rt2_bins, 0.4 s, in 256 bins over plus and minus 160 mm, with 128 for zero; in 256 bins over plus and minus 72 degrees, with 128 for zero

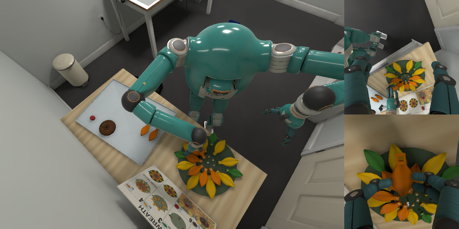R 444 -101 844, 0 0 -100, -72 69 0, 36, tips 0 -27 129, 12 26 130, -12 26 131. L 359 223 1060, 0 1 -100, 93 36 0, 126, tips 0 75 145, 12 -74 147, -12 -74 147. Base. Camera 651 -150 1711, -42 -10 -90, -13 99 -5

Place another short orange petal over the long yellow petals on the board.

0 158 219 124 128 128 170 212 128 128 128 128 128 128 128 128 128 128 128 128 128 128 128 0 128 128 128 128 128 128 128 128 128 128 128 128
